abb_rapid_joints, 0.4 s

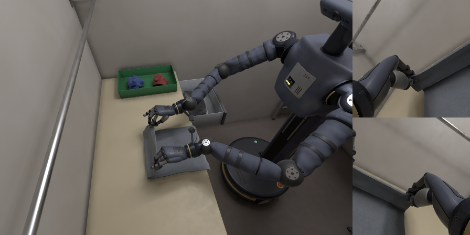R joints 57 15 -66 63 -26 -33 93, 792 -43 907, 69 20 -69, 71 0 71, 0, tips 14 38 124, 21 49 125, 3 48 126, -12 47 121, -28 88 110. L joints 57 25 -68 69 -22 -42 85, 792 159 907, 70 5 -71, -71 0 -70, 0, tips 15 -36 125, 21 -49 125, 5 -48 125, -12 -46 122, -27 -86 110. Torso joints 664. Base. Camera 784 537 1636, -13 -63 -76, -98 19 0
T_ROB_R: MoveAbsJ [56.8,14.9,-66.3,62.9,-26.2,-33.2,92.7], vmax, fine, tool0;
T_ROB_R: g_MoveTo 0.0;
T_ROB_R: Set_thumb [14.2,37.8,124.4];
T_ROB_R: Set_index [21.5,48.7,125.2];
T_ROB_R: Set_middle [3.3,47.5,125.7];
T_ROB_R: Set_ring [-12.2,46.8,121.5];
T_ROB_R: Set_little [-27.9,88.3,109.6];
T_ROB_L: MoveAbsJ [57.3,25.0,-68.0,69.3,-22.3,-42.1,85.4], vmax, fine, tool0;
T_ROB_L: g_MoveTo 0.0;
T_ROB_L: Set_thumb [14.5,-36.4,125.0];
T_ROB_L: Set_index [21.0,-49.2,125.3];
T_ROB_L: Set_middle [4.7,-47.8,125.5];
T_ROB_L: Set_ring [-12.3,-46.5,121.9];
T_ROB_L: Set_little [-27.2,-85.8,109.6];
Set_torso [664.3];
Set_base [0.0,0.0,0.0];

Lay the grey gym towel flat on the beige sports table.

T_ROB_R: MoveAbsJ [53.2,17.6,-67.4,69.2,-29.2,-36.6,94.9], vmax, fine, tool0;
T_ROB_R: Set_thumb [19.8,74.0,105.4];
T_ROB_R: Set_index [18.1,27.8,114.5];
T_ROB_R: Set_middle [5.2,36.8,119.4];
T_ROB_R: Set_ring [-12.2,46.9,121.6];
T_ROB_R: Set_little [-27.8,88.5,109.7];
T_ROB_L: MoveAbsJ [54.0,28.0,-69.4,75.3,-25.2,-45.5,88.3], vmax, fine, tool0;
T_ROB_L: Set_thumb [20.0,-74.6,105.1];
T_ROB_L: Set_index [18.9,-29.3,115.4];
T_ROB_L: Set_middle [5.0,-36.5,119.2];
T_ROB_L: Set_ring [-12.3,-47.2,121.9];
Set_base [-0.2,0.0,0.0];
